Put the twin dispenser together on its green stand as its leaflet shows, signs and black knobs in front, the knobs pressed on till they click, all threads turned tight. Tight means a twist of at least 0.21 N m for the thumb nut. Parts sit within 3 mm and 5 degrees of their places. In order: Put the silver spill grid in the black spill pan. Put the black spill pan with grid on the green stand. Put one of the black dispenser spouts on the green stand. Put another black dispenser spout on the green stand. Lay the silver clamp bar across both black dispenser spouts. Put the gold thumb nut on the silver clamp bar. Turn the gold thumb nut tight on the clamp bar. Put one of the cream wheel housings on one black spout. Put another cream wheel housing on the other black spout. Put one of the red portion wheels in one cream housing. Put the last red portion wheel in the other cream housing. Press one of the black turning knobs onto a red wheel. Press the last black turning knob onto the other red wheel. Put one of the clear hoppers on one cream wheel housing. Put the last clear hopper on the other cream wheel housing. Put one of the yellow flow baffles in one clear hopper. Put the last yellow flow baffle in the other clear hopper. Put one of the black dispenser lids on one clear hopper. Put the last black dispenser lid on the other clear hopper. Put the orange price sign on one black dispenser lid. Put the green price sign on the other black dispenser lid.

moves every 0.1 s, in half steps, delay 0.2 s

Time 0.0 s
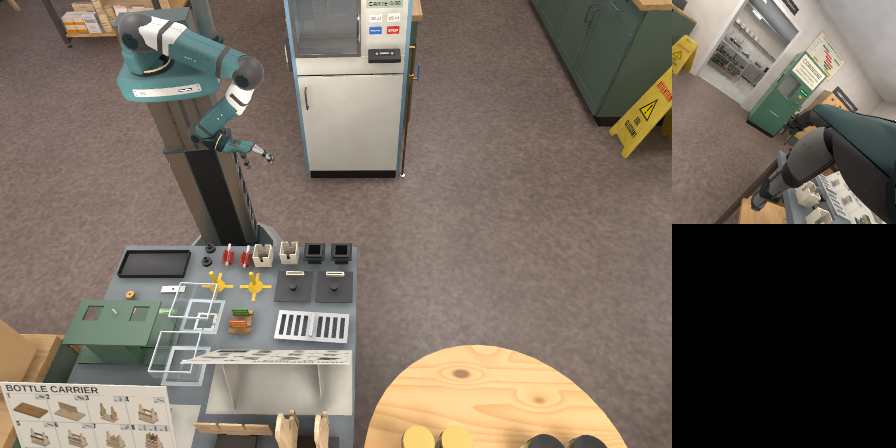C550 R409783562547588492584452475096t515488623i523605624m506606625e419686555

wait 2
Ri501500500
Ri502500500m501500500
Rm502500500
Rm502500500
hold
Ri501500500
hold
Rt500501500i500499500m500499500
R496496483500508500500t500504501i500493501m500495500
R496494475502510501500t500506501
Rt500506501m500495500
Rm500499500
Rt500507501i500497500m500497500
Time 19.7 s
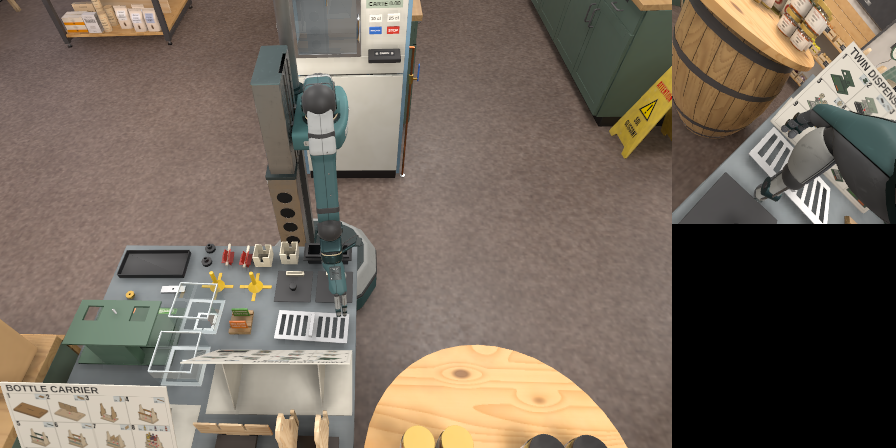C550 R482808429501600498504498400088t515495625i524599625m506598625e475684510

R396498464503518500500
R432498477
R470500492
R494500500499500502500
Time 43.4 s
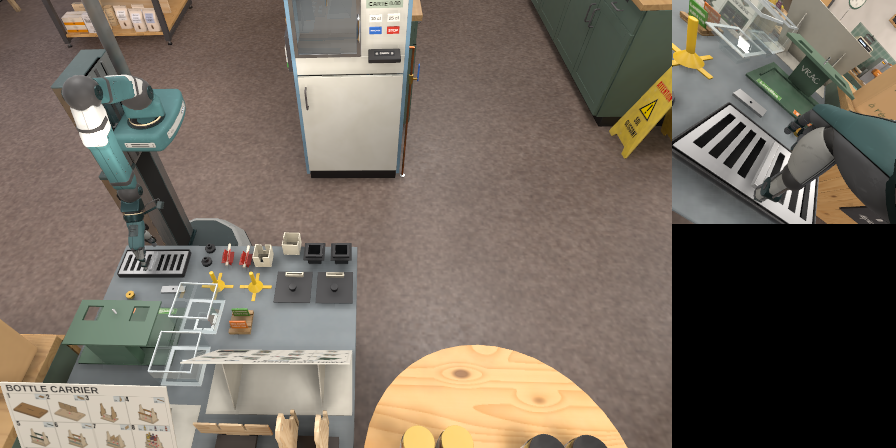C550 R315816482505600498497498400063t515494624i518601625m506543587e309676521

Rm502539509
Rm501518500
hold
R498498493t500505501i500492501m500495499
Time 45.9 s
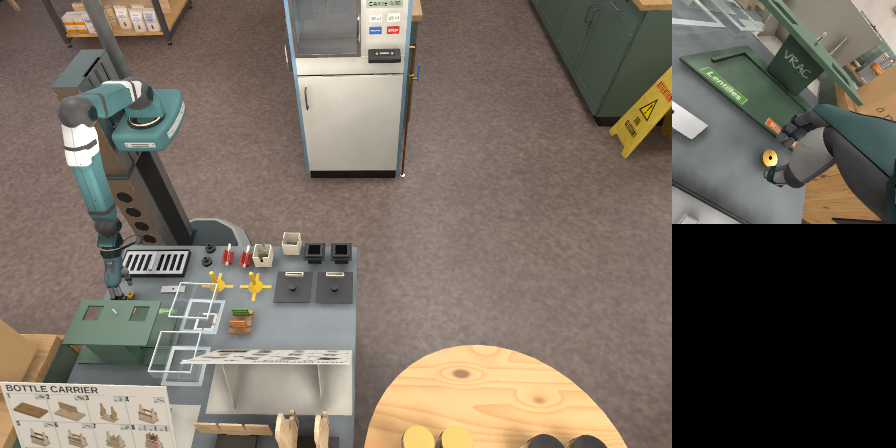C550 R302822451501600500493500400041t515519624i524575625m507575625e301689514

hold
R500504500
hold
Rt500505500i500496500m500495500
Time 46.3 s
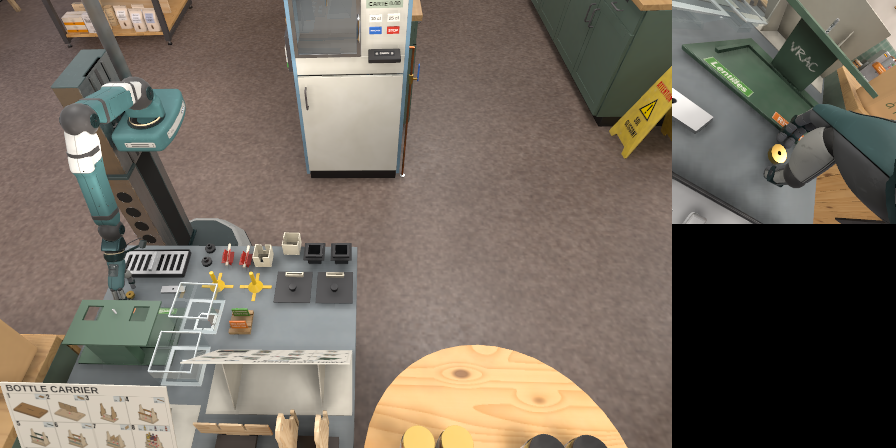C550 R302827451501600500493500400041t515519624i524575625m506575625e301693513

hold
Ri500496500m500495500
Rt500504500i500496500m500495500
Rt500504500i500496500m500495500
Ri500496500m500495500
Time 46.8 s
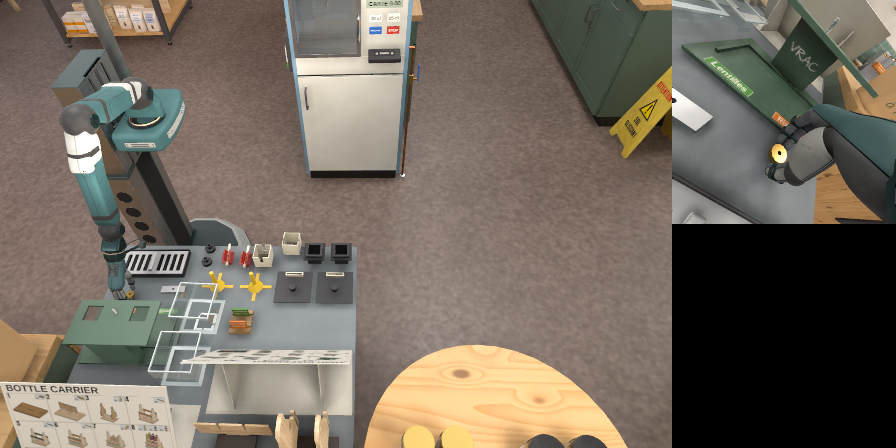C550 R302827451501600500493500400032t515523624i524571625m506570625e301693513

Rt500504500i500496500m500495500
Rt500504500i500496500m500495500
Rt499500500i500496500m501500500
Rt500504499i500499500m500499499
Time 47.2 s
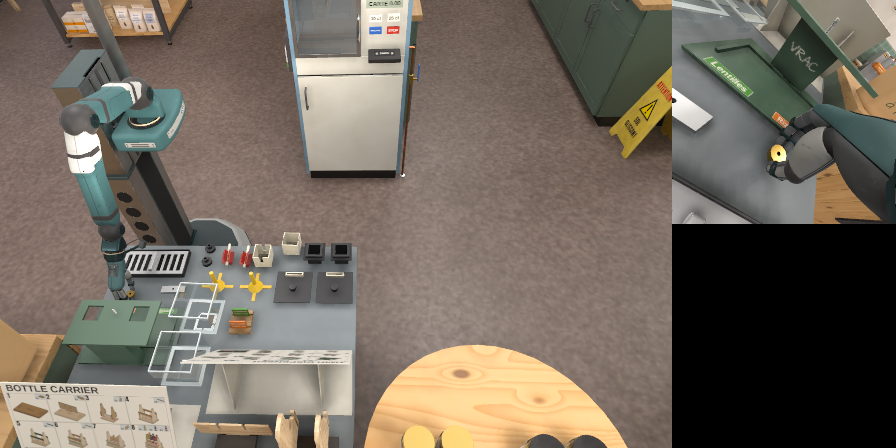C550 R302827451501600500493500400023t516527624i524566625m506564625e301693513

Rt500510497i499497499m500496498
Rt501516495i499495498m500493497
Ri499493498m500493497
Rt502514496i499492498m500492497
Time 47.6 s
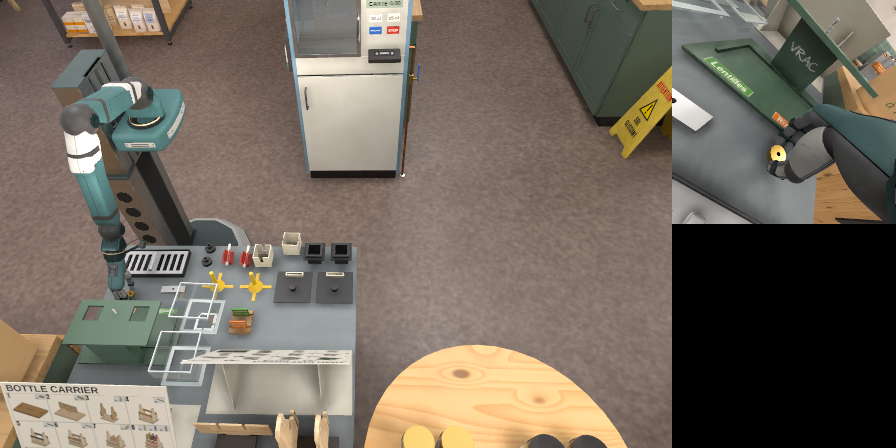C550 R302827451501600500493500400021t515528624i524565625m506563625e301693513

hold
hold
R498488511497500500500m499492497
R497478524497502500500
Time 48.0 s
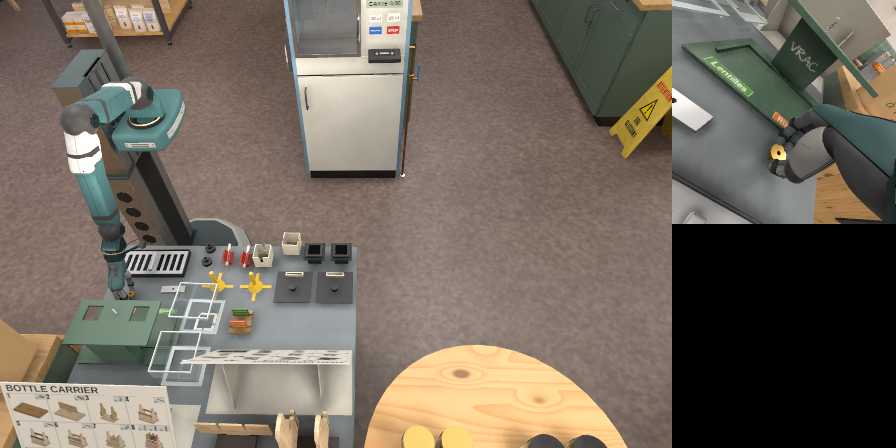C550 R302828451501600500493500400019t516530624i524565625m507563625e301693513

R497484534498504499500
R497500534498504499500
R496514523
R499518510
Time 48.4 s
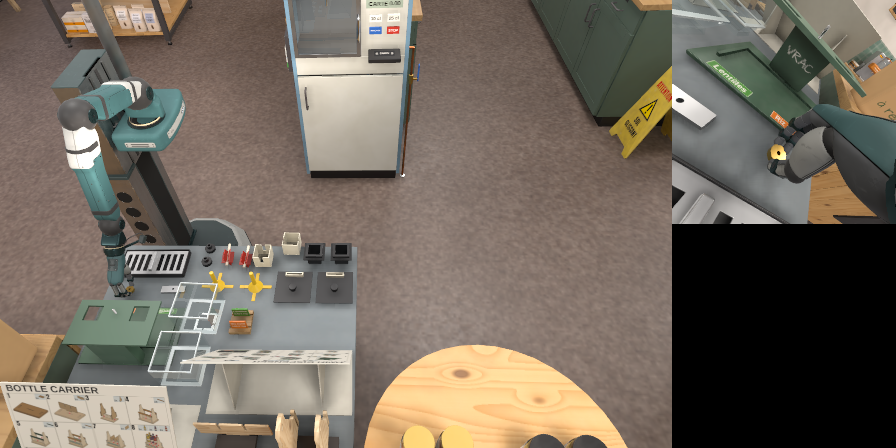C550 R301825455502600499491499400019t516529624i524565625m506562625e301689514

R500512503
hold
hold
Rt501511497i499494498m500496498
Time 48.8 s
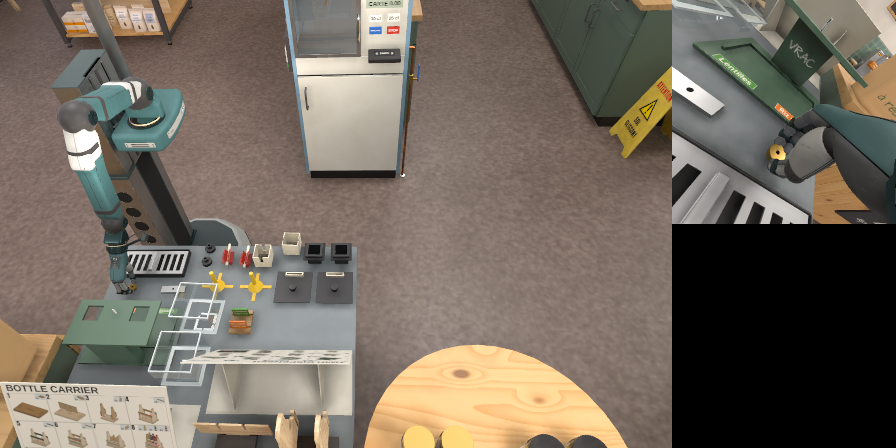C550 R301827458502600498491498400018t516530624i524565625m506561624e301691514

Rt500504499i500498499m500499499
Rt500499500i500501500m500501500
Rt500497500i500503500m500503500
Rt500495500i500505500m500505500
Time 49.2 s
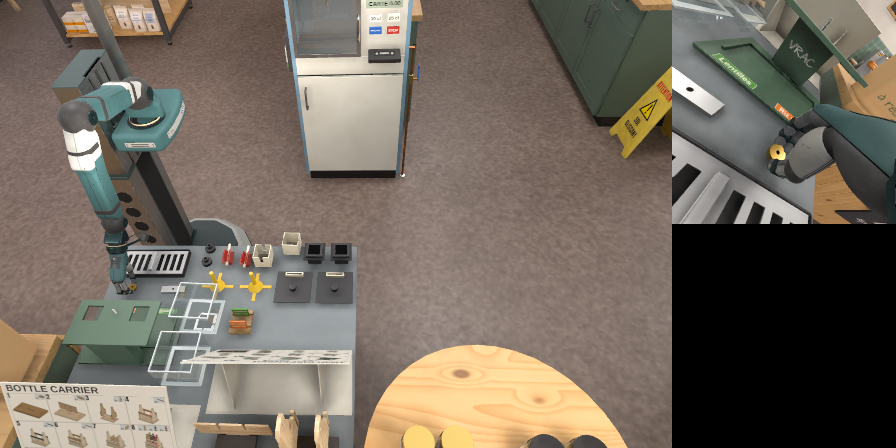C550 R301827458502600498491499400020t516529624i524565625m506562624e301691514

Rt500489500i500509500m500513500
Rt500492500i500507500m500510500
hold
Rm500502500
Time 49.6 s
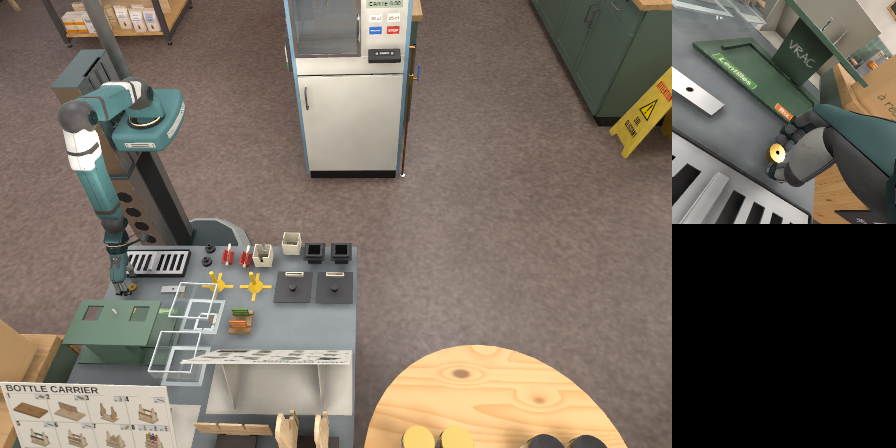C550 R301827458502600498491499400036t516521624i524573625m506571625e301691514

Rm500501501
R500496500
R500470500
R500446500
R500454500
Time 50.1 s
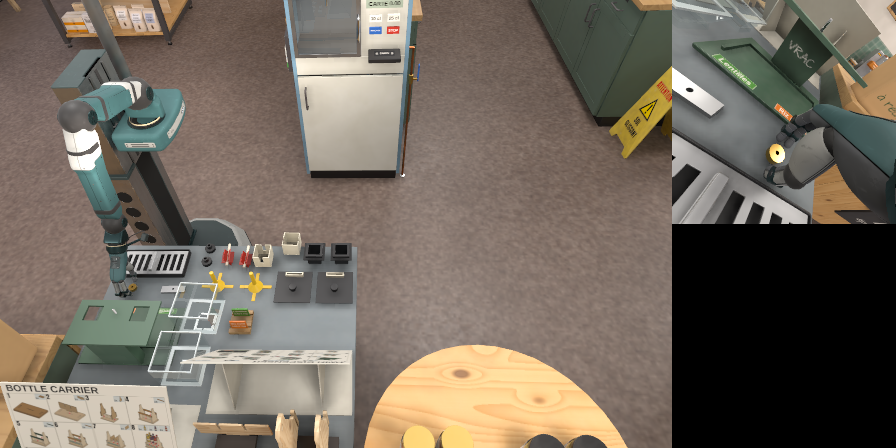C550 R301827458502600498491499400042t515518624i524575625m506575625e301691514

hold
hold
hold
Rt500500501
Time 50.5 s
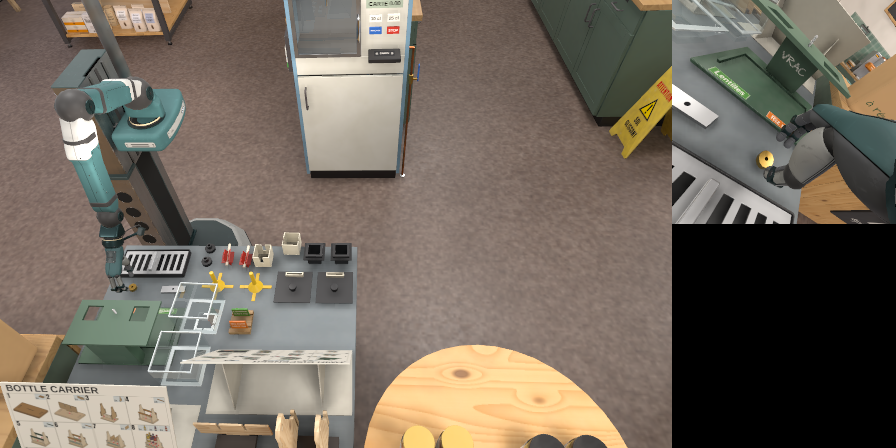C550 R301819458502600498491498400042t515518624i524575625m506575625e301684517

Rt499494502i500509500m500503500
Rt498476500i500527496m500518498
Rt499460493i498539491m499535494
Rt499458485i497542483m498542488
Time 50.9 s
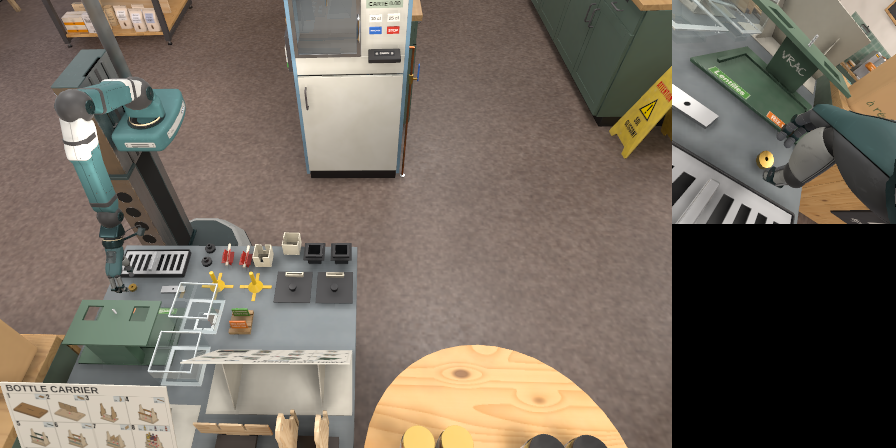C550 R301820458502600498491499400049t515514625i524580625m506577626e301684517

Rt500469483i497529485m498535486
hold
Rt502494494m500510493
Rt501497497
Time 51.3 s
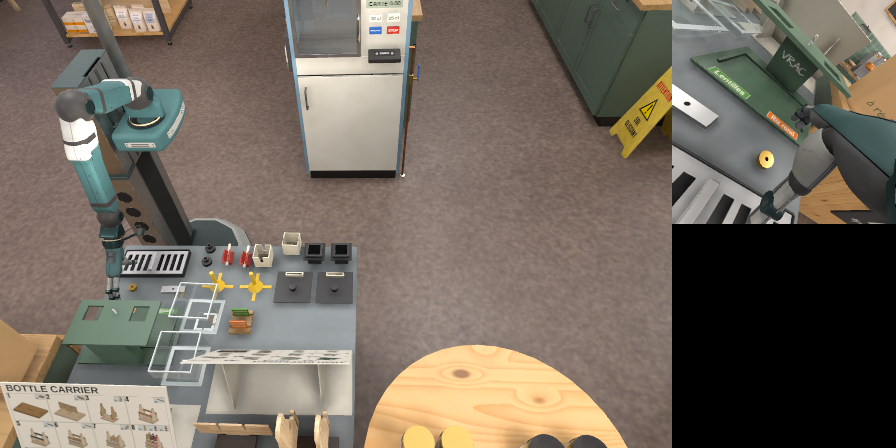C550 R301820458502600498491499400096t514468611i521627609m504624613e301684517

R500498506t501502502i500494505m500494505
R508490534500498500500t500511509i500488510m500488510
R515482561502496501500i500491508m500491507
R519478578502494501500t500503502i500499500m500500499
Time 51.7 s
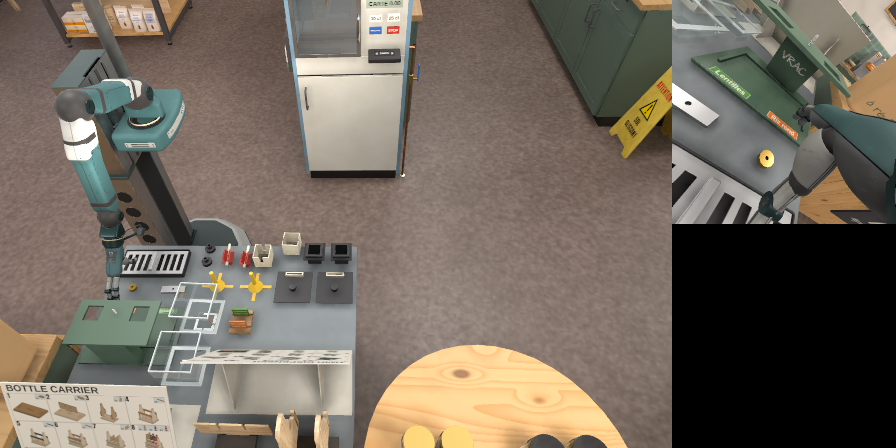C550 R301819459502600498491499400096t515466609i521626610m504626612e301684517

R519480581502494501500t500498498i500497502m500498502
R519480581502494501500t500499499
R519482575503494503500t500501501m500496503
R513488549t500502501
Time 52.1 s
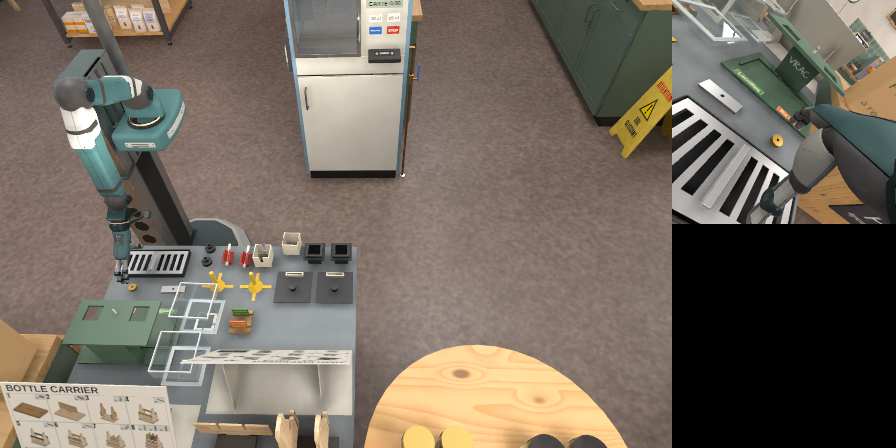C550 R305815475501600499494499400096t515472613i521620616m504620617e303677521

Rt500503501
R502500501t500502502i500499501
Rt500504502i500495502m500497501
R500500500500500500500t500501501i501500500m500500501
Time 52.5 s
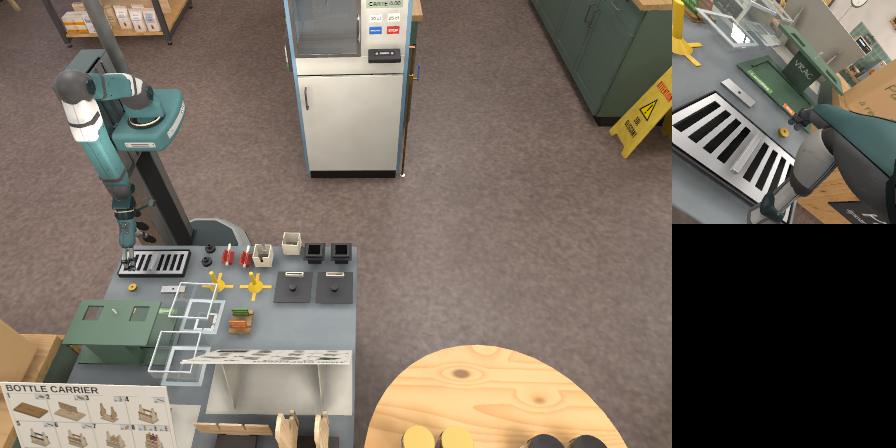C550 R306813483500600500497500400096t515475615i521617617m504617618e304673524

Rm500501500 B508500500
B519500500
B525500500
B519500501
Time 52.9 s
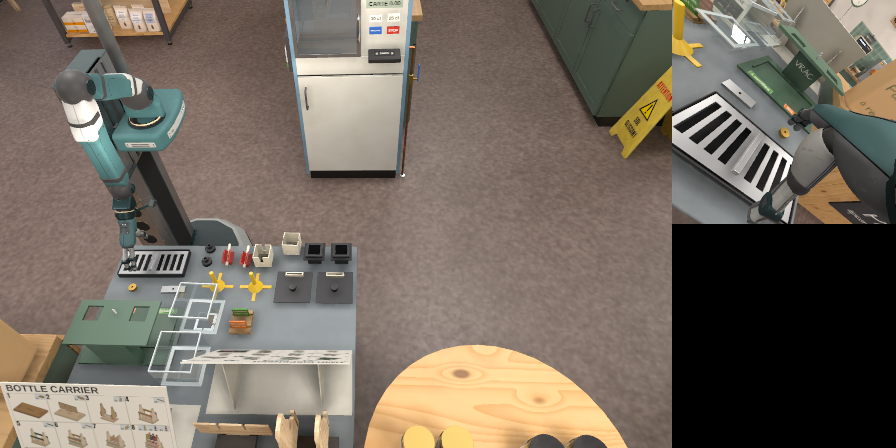C550 R308813483500600500497500400096t515477617i522616618m504617619e305673524

hold
hold
hold
hold
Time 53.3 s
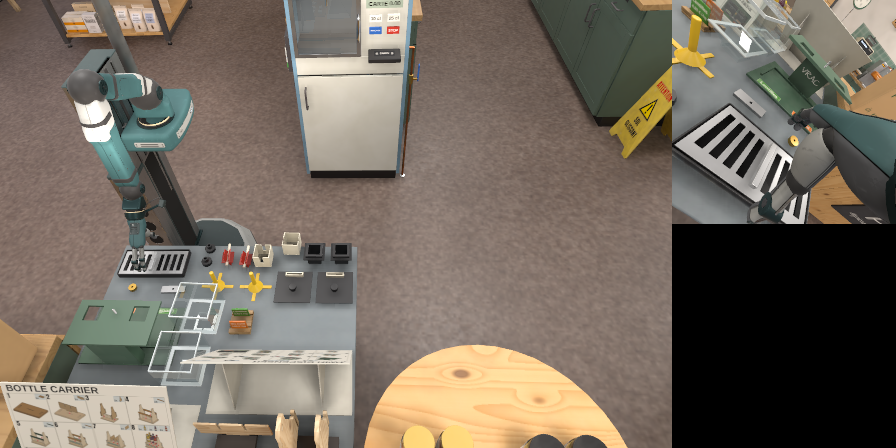C550 R315813483500600500497500400096t515477617i522617618m504618619e312673523

hold
hold
R503514500
R507526501
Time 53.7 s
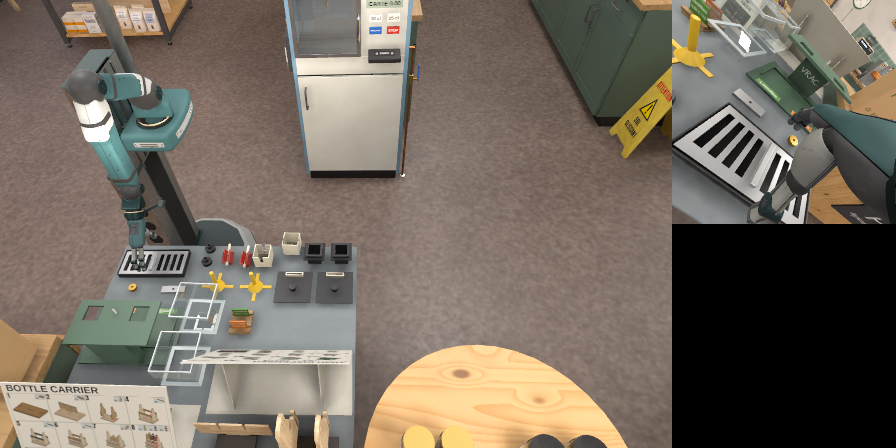C550 R315813483500600500497500400096t515477617i522617618m504618619e312673523

R506522500
hold
R500500500500500500500
hold
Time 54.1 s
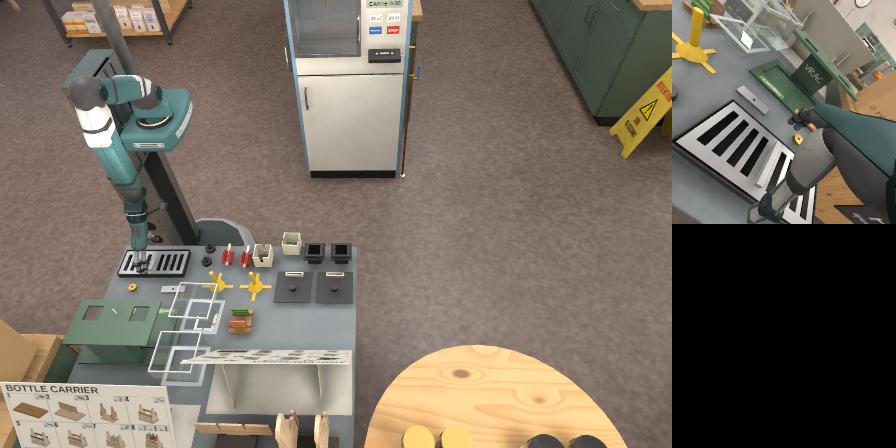C550 R316817483500600500497500400096t515477617i522617618m504618619e313676521

hold
R500500500
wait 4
R502500501
hold
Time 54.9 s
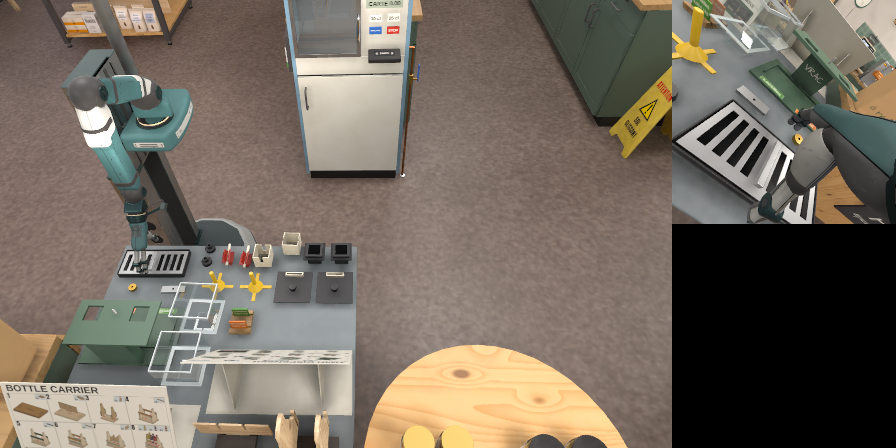C550 R316817483500600500497500400096t515477617i522617618m504618619e313676521

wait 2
R500522500
R500542500
R498548499
R497542500
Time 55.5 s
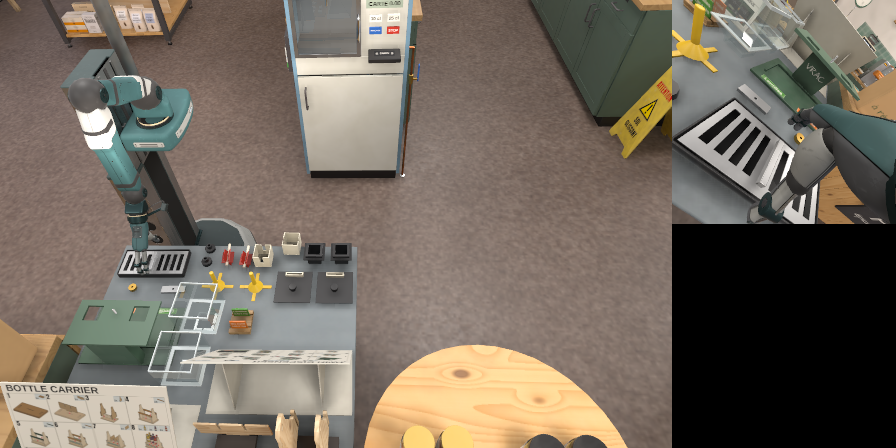C550 R316818483501600500497500400096t515477617i522617618m504618619e313678520

R499532502
R500524503
R501512498
hold
